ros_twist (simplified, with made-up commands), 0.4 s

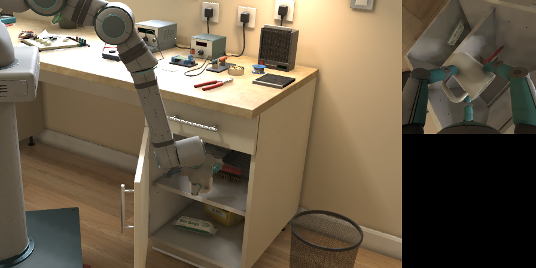R 672 93 467, 31 69 -65, 28 59 76, 76, tips 0 -41 178, 45 22 178, -46 23 179. Camera 233 -1440 1267, 25 89 -37, 97 -25 5

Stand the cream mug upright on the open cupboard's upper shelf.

twist: {linear: {x: 0.099, y: 0.088, z: -0.074}, angular: {x: -0.01, y: 0.01, z: -0.19}}
gripper: {position: 0.061}
thumb: {thumb_x: 0.000, thumb_y: 0.000, thumb_z: 0.000}
index: {index_x: 0.000, index_y: 0.000, index_z: 0.000}
middle: {middle_x: 0.000, middle_y: 0.000, middle_z: 0.000}
